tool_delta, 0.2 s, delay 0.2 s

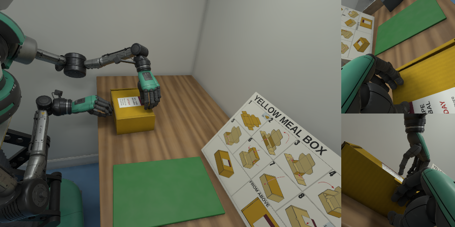R -210 508 669, 67 71 23, 67 -71 22, 16, tips 15 31 124, 21 62 125, 4 62 126, -13 63 121, -27 65 109. L -51 453 685, 3 100 -6, -48 7 87, 29, tips 14 -25 124, 21 -69 125, 4 -70 125, -13 -70 122, -27 -72 110. Base. Camera 1350, 8 58 81, 99 -13 0

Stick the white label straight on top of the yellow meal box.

R500500500500500500501t500500500i500500500m500500500l500500500 L542508505500500500501t502501500i500500500r500500500l500500500
